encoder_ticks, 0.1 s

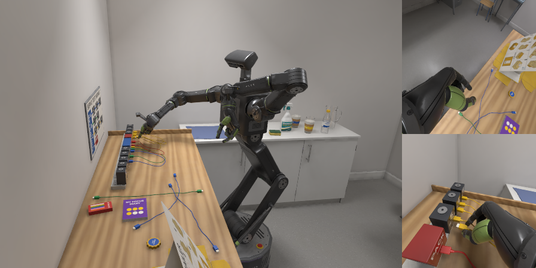R joints 72 52 -92 86 37 -97 162, 538 -462 66, 45 -24 -86, -39 -92 6, 3, tips 17 33 125, 16 57 126, 6 45 63, -10 43 55, -22 42 51. L joints -6 129 21 133 98 -88 -159, 371 368 330, 69 10 -71, 56 -70 44, 8, tips 14 -31 125, 16 -63 126, 7 -43 74, -10 -40 66, -22 -40 59. Torso joints 439. Base. Camera 963 1380 781, -41 -84 -35, -90 43 3
2867,2644,998,3024,2465,945,3889,3,17,33,125,16,57,126,6,45,63,-10,43,55,-22,42,51,1983,3521,2290,3560,3158,1049,233,8,14,-31,125,16,-63,126,7,-43,74,-10,-40,66,-22,-40,59,439,0,0,2048

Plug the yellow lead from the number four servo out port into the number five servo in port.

2867,2645,998,3025,2464,945,3889,0,18,46,121,18,44,122,6,45,63,-10,43,55,-22,42,51,1982,3521,2290,3560,3158,1049,233,8,15,-31,125,16,-63,125,7,-44,73,-10,-41,66,-21,-40,59,439,0,0,2048
